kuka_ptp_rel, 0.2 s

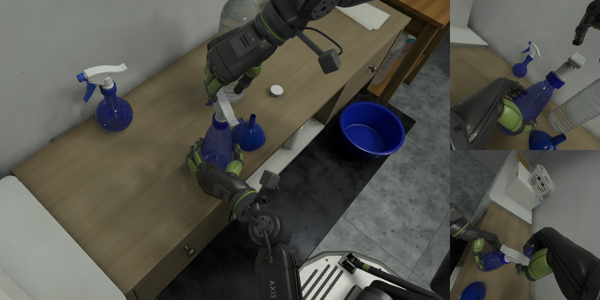R joints 109 6 -101 74 102 -50 -5, 540 116 250, 19 -7 -98, 34 94 0, 20, tips 15 22 124, 15 71 125, 6 44 74, -10 40 66, -22 39 60. L joints 13 35 -38 112 -21 -36 139, 538 119 80, 61 -75 -26, -78 -63 0, 60, tips 15 -11 124, 21 -85 126, 4 -87 125, -12 -88 121, -27 -85 109. Torso joints 343. Camera 270 489 762, 31 -46 -83, -74 -67 9

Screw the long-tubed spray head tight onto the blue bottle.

R: PTP_REL {A1 -1.61, A2 0.28, A3 -1.05, A4 1.14, A5 -1.58, A6 1.88, A7 0.47}
R: GRIP(10.9)
R: SET_thumb({thumb_x 1.5, thumb_y 8.4, thumb_z -1.2})
R: SET_index({index_x 1.2, index_y -6.2, index_z -1.0})
R: SET_middle({middle_x 0.0, middle_y 0.0, middle_z -1.1})
R: SET_little({little_x 0.8, little_y 0.0, little_z -1.1})
L: PTP_REL {A1 -0.03, A2 -0.02, A3 0.02, A4 -0.06, A5 -0.03, A6 0.07, A7 0.02}
L: GRIP(45.4)
